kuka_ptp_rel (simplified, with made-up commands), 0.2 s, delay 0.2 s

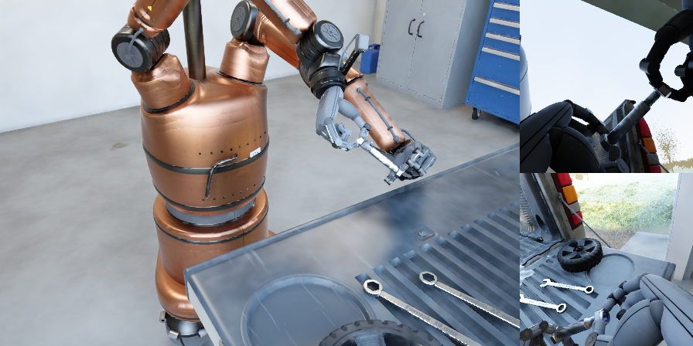R joints -33 49 -16 90 96 -42 10, 654 -51 992, 77 27 -57, 16 -96 -24, 7, tips 15 25 91, 15 51 91, 5 38 54, -8 36 48. L joints -6 93 -34 35 -32 -80 78, 718 -25 953, 31 -95 -10, -52 -8 -85, 7, tips 16 -25 91, 15 -51 91, 5 -38 52, -8 -36 47. Torso joints 68. Camera 1070 -562 1326, -69 50 -52, 59 81 -1

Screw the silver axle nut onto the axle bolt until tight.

R: PTP_REL {A1 0.05, A2 0.11, A3 -0.01, A4 -0.07, A5 -0.05, A6 0.05, A7 0.06}
R: GRIP(0.0)
L: PTP_REL {A1 -0.04, A2 -0.05, A3 0.00, A4 0.12, A5 0.00, A6 -0.05, A7 -0.04}
L: GRIP(0.0)
